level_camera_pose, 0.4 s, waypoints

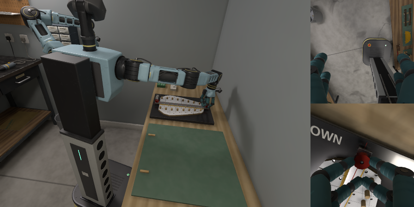R 384 619 981, -8 100 -2, 28 0 -96, 20, tips 18 -19 131, 19 18 131, -19 5 126, -19 -6 127. L -425 385 1191, 0 100 0, 94 0 -35, 112, tips 19 66 131, 19 -66 131, -19 -66 131, -19 66 131. Base. Camera 678, 3 54 84, 100 -5 0
R596655495492600498528500404020t500500500i500500500m500500500r500500500 L394596548500600500594500465112t500500500i500500500m500500500r500500500 B500500500

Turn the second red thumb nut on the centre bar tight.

R597655500494600506429500429006t500514495i500477490m500492496r500509496
